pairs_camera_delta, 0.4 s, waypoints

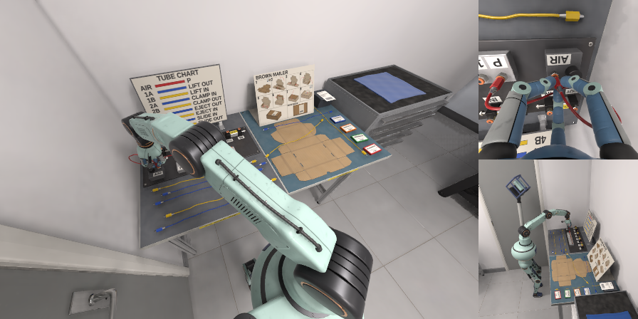R -402 20 767, -17 57 80, -97 -24 -4, 11, tips 0 -13 147, 11 6 147, -13 7 147. Base. Head -20 53. Camera 709, 0 -60 -80

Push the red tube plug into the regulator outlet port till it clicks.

position x=+2 y=-1 z=+2 grip=+1 thumb thumb_x=+0 thumb_y=+25 thumb_z=-15 index index_x=-30 index_y=-17 index_z=-26 middle middle_x=+30 middle_y=-18 middle_z=-24
